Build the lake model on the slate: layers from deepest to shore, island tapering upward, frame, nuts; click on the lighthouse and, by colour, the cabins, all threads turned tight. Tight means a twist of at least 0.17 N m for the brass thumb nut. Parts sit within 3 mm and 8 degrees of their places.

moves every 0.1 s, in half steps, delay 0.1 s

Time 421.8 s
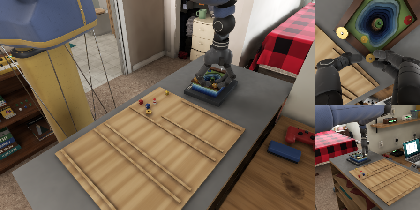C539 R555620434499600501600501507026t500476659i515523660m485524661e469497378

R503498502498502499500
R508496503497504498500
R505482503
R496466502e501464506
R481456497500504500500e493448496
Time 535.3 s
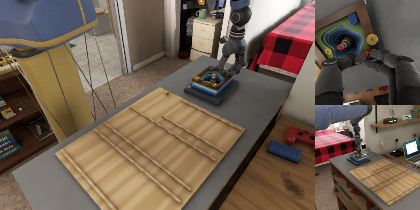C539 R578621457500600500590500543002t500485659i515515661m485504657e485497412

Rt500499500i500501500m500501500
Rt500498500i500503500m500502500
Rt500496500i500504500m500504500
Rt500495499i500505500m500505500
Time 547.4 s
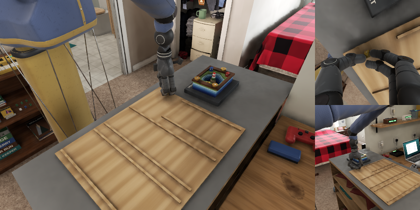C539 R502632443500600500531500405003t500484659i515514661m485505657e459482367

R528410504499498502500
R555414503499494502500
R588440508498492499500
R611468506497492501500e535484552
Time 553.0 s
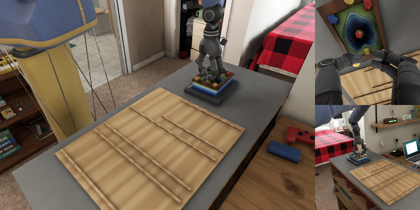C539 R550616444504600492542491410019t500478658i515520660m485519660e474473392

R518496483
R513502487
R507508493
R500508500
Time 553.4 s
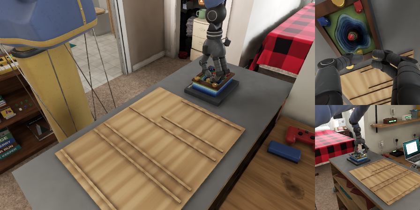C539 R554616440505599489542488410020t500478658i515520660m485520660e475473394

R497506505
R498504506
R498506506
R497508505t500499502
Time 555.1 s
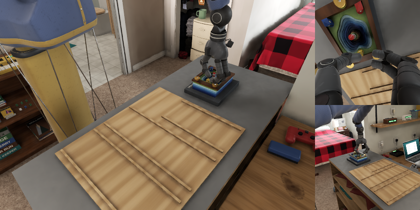C539 R554612441500600500543500410026t500472664i515520660m485520660e471471388

R463430469t500506495
R446450448
R435466431
R430472425
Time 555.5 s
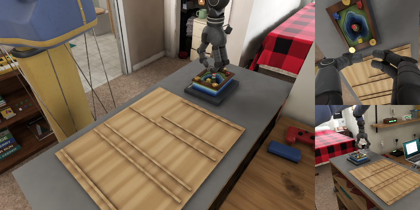C539 R546599434501600500543499410021t500477659i515520660m485520660e464463380

R432472429
R433474434t500501500
R439474441e445480449
R455480456e460484466
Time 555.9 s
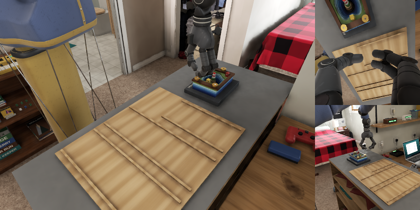C539 R531594418501600500543500410020t500478659i515520660m485520660e449457364

R474488474
R488494490
hold
hold
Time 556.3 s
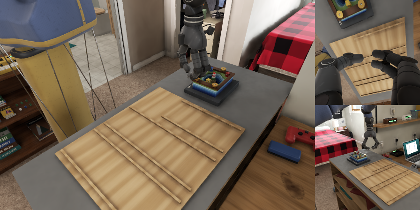C539 R524591410501600500543500410020t500479659i515520660m485520660e442454359

hold
hold
hold
hold
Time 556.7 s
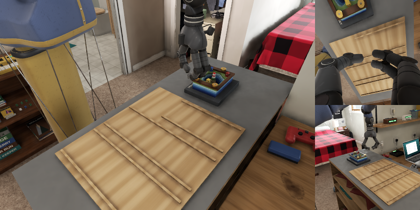C539 R524591410500600500543500410020t500479659i515520660m485520660e442454359

hold
hold
hold
hold
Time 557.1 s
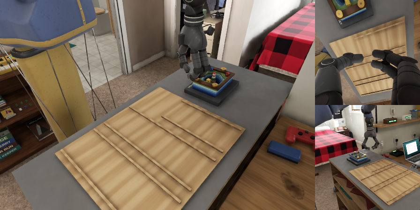C539 R524591410500600500543500410020t500479659i515520660m485520660e442454359

hold
hold
hold
hold
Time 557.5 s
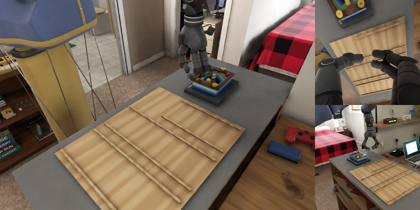C539 R524591410500600500543500410020t500479659i515520660m485520660e442454359

done
